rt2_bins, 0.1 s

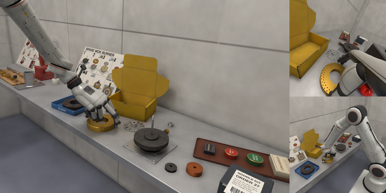R 624 -108 833, 27 3 -96, 15 -99 2, 136, tips 21 -15 175, 34 149 177, 9 149 178, -14 57 94, -30 55 84. Camera -5 -717 1285, 80 49 -36, 54 -84 7

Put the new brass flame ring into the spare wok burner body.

0 128 128 125 128 128 128 0 128 128 128 128 128 128 128 128 128 128 128 128 128 128 128
